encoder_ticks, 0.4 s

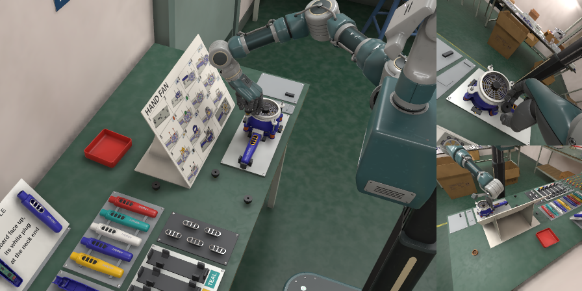R joints 86 48 -112 74 110 -99 -156, 471 -314 860, 0 -1 -100, -100 0 0, 28, tips 15 25 124, 23 69 125, 6 68 125, -10 40 66, -22 39 60. Torso joints 711. Base. Camera 184 906 1963, 21 -66 -72, -94 -35 5
3028,2593,777,2893,3294,919,276,28,15,25,124,23,69,125,6,68,125,-10,40,66,-22,39,60,711,0,0,2048

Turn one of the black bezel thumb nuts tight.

3027,2592,778,2892,3294,918,276,5,15,31,124,23,64,125,6,63,125,-10,40,66,-21,39,60,711,0,0,2048
